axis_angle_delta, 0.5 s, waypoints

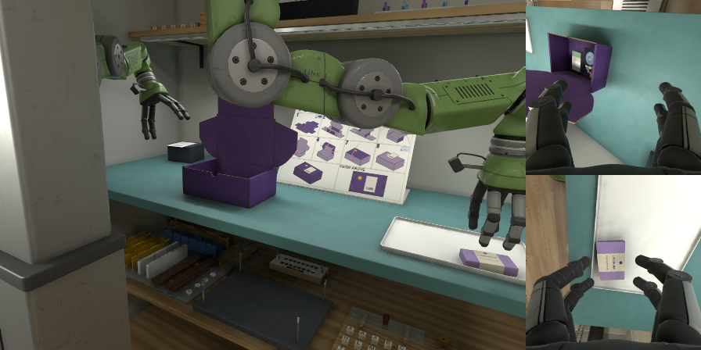R 412 -558 72, 0 1 -100, 99 17 0, 63, tips 19 -39 147, 18 39 147, -18 39 146, -18 -39 146. L 504 345 190, -1 -50 -87, -17 86 -49, 126, tips 18 74 147, 18 -73 146, -18 -74 146, -18 74 146. Base. Camera -310 -454 320, 85 46 -25, 48 -88 3

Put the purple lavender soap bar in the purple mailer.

right position: -0.1 0.0 -0.3; rotation: -0.78 -0.16 0.60 0.7; gripper: 6.3; thumb: 0.0 0.0 0.0; index: 0.0 0.0 0.0; middle: 0.0 0.0 0.0; ring: 0.0 -0.1 0.0
left position: 0.0 0.1 0.0; rotation: -0.93 0.32 -0.19 0.1; thumb: 0.0 0.0 0.0; index: 0.0 0.0 0.0; middle: 0.0 0.1 0.0; ring: 0.0 -0.1 0.0
base: 0.0 0.0 0.0
